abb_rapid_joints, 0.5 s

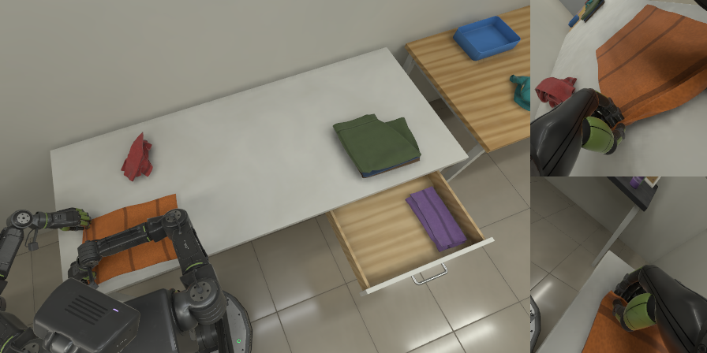R joints 66 -5 -89 89 67 -58 1, 304 222 812, -3 -4 -100, -5 100 -4, 1, tips 17 48 117, 21 63 123, 4 65 123, -12 68 122, -28 70 109. L joints 65 47 -72 70 112 -70 -75, 521 234 814, 0 -4 -100, -4 100 -4, 1, tips 17 -47 118, 20 -63 123, 4 -63 122, -12 -67 122, -27 -69 110. Torso joints 375. Base. Camera -84 -364 2066, 41 -13 -90, -33 -94 -2
T_ROB_R: MoveAbsJ [65.9,-5.4,-88.9,89.0,66.7,-57.8,1.2], vmax, fine, tool0;
T_ROB_R: g_MoveTo 1.2;
T_ROB_R: Set_thumb [16.9,47.8,116.8];
T_ROB_R: Set_index [21.2,63.0,122.8];
T_ROB_R: Set_middle [3.8,65.1,122.7];
T_ROB_R: Set_ring [-12.3,68.0,121.5];
T_ROB_R: Set_little [-27.7,69.9,109.4];
T_ROB_L: MoveAbsJ [65.1,46.5,-71.6,70.3,112.1,-70.3,-74.6], vmax, fine, tool0;
T_ROB_L: g_MoveTo 1.1;
T_ROB_L: Set_thumb [17.3,-46.9,117.8];
T_ROB_L: Set_index [20.4,-62.9,123.1];
T_ROB_L: Set_middle [4.2,-63.1,122.4];
T_ROB_L: Set_ring [-12.4,-66.9,121.8];
T_ROB_L: Set_little [-27.3,-69.3,109.5];
Set_torso [375.4];
Set_base [0.0,0.0,0.0];

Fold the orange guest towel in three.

T_ROB_R: MoveAbsJ [65.7,-4.5,-89.1,89.9,66.5,-57.8,1.2], vmax, fine, tool0;
T_ROB_R: g_MoveTo 0.0;
T_ROB_R: Set_thumb [18.7,62.7,110.2];
T_ROB_R: Set_index [20.5,47.0,118.9];
T_ROB_R: Set_middle [4.4,55.4,121.3];
T_ROB_R: Set_ring [-12.3,60.2,121.6];
T_ROB_R: Set_little [-27.6,62.6,109.4];
T_ROB_L: MoveAbsJ [65.1,45.8,-72.0,70.2,111.3,-69.9,-73.8], vmax, fine, tool0;
T_ROB_L: g_MoveTo 0.0;
T_ROB_L: Set_thumb [18.2,-58.0,114.2];
T_ROB_L: Set_index [20.0,-49.3,120.4];
T_ROB_L: Set_middle [4.2,-56.4,122.2];
T_ROB_L: Set_ring [-12.4,-59.2,121.8];
T_ROB_L: Set_little [-27.7,-61.2,109.5];
